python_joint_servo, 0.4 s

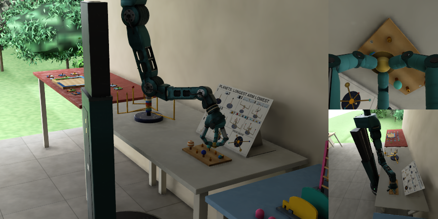R joints 47 10 87 -13 -58 -160, 353 -328 82, 0 -1 -100, -43 90 -1, 20, tips 0 -19 136, 16 9 137, -15 9 137. Torso joints 772. Base. Camera -468 -1933 769, 32 90 -28, 94 -34 0
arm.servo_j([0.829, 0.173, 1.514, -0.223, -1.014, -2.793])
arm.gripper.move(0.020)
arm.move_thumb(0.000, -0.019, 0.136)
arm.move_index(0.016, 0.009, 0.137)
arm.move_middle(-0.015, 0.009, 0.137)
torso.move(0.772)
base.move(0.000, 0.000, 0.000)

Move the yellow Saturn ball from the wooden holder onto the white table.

arm.servo_j([1.003, 0.048, 1.629, -0.232, -1.014, -2.781])
arm.gripper.move(0.005)
arm.move_thumb(0.000, -0.018, 0.135)
arm.move_index(0.012, 0.007, 0.134)
arm.move_middle(-0.011, 0.006, 0.135)
